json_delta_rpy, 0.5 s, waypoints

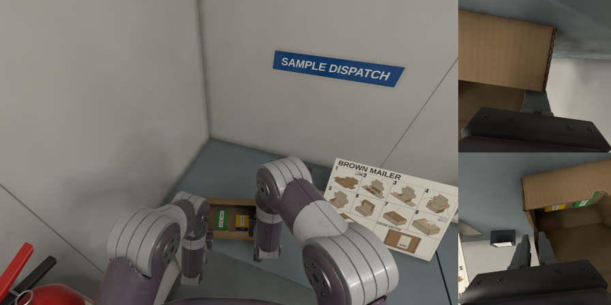R 456 -96 122, 76 -2 -65, 1 100 -2, 20. L 467 120 91, 98 -3 -20, 4 100 3, 2. Base. Camera 22 2 877, 72 3 -69, 4 -100 0

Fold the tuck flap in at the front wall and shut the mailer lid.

{"right": {"position": {"x": -34.6, "y": -23.7, "z": 47.2}, "rotation": {"roll": -10.8, "pitch": 2.4, "yaw": 7.8}}, "left": {"position": {"x": -0.5, "y": 0.2, "z": -5.1}, "rotation": {"roll": -0.3, "pitch": 0.6, "yaw": 0.1}, "grip": 0.00}, "base": {"forward": 0.1, "left": 0.0, "turn_left": 0.0}}
